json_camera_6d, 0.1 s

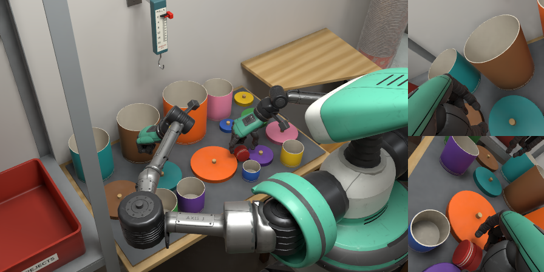R 131 43 1494, -3 70 72, -96 18 -22, 38, tips 15 11 125, 15 84 125, 6 44 74, -10 40 64, -22 39 59. L -150 52 1354, -2 73 69, 86 36 -36, 11, tips 15 -28 124, 15 -65 126, 6 -43 74, -10 -40 66, -22 -39 59. Base. Camera 1111, 3 -73 -68
{"right": {"position": [0.131, 0.043, 1.494], "rotation": [0.283, 0.694, -0.662, -0.959, 0.184, -0.217], "gripper": 0.038, "thumb": [0.015, 0.011, 0.125], "index": [0.015, 0.084, 0.125], "middle": [0.006, 0.044, 0.074], "ring": [-0.010, 0.040, 0.064], "little": [-0.022, 0.039, 0.059]}, "left": {"position": [-0.150, 0.052, 1.354], "rotation": [0.511, -0.581, 0.633, 0.859, 0.364, -0.360], "gripper": 0.011, "thumb": [0.015, -0.028, 0.124], "index": [0.015, -0.065, 0.126], "middle": [0.006, -0.043, 0.074], "ring": [-0.010, -0.040, 0.066], "little": [-0.022, -0.039, 0.059]}, "base": [0.000, 0.000, 0.000]}

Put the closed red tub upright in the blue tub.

{"right": {"position": [0.127, 0.029, 1.494], "rotation": [0.293, 0.582, -0.758, -0.956, 0.189, -0.225], "gripper": 0.037, "thumb": [0.015, 0.011, 0.125], "index": [0.015, 0.082, 0.125], "middle": [0.006, 0.044, 0.074], "ring": [-0.010, 0.040, 0.066], "little": [-0.021, 0.039, 0.059]}, "left": {"position": [-0.150, 0.052, 1.355], "rotation": [0.512, -0.581, 0.633, 0.859, 0.363, -0.361], "gripper": 0.011, "thumb": [0.015, -0.028, 0.124], "index": [0.015, -0.065, 0.126], "middle": [0.007, -0.043, 0.074], "ring": [-0.010, -0.040, 0.065], "little": [-0.021, -0.039, 0.059]}, "base": [0.000, 0.000, 0.000]}
